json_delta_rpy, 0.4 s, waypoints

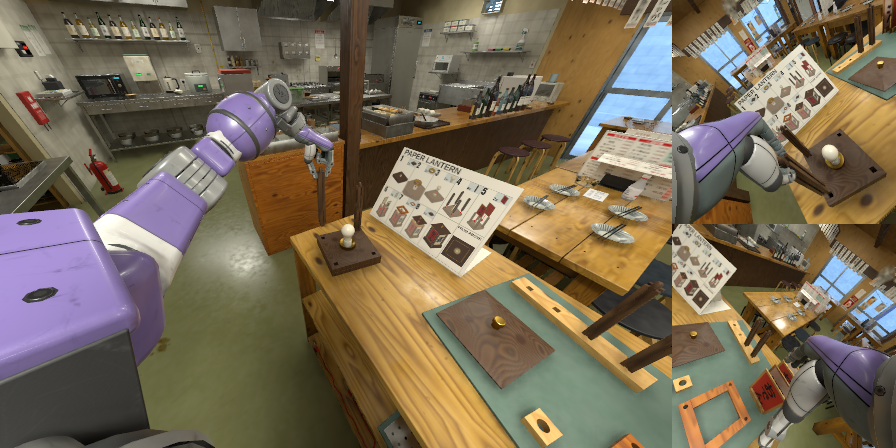R 421 -360 354, 0 0 -100, 100 0 0, 96, tips 15 -12 123, 21 106 124, 4 106 125, -13 107 122. L 568 482 277, 0 0 -100, -87 49 0, 5, tips 16 -32 124, 16 -59 125, 6 -45 62, -10 -43 56. Base. Head 40 37. Camera 133 56 555, 61 51 -60, 65 -76 0

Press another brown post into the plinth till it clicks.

{"right": {"position": {"x": 0.0, "y": -0.2, "z": 0.1}}, "left": {"position": {"x": -0.4, "y": 1.1, "z": -38.4}, "rotation": {"roll": -0.4, "pitch": -0.4, "yaw": 0.4}, "grip": 0.00, "thumb": {"thumb_x": 3.6, "thumb_y": -29.1, "thumb_z": -12.1}, "index": {"index_x": 5.0, "index_y": 28.3, "index_z": -14.0}, "middle": {"middle_x": -0.1, "middle_y": 0.5, "middle_z": 0.3}, "ring": {"ring_x": 0.0, "ring_y": 0.7, "ring_z": 0.7}}, "head": {"pan": 0.1, "tilt": -0.1}}
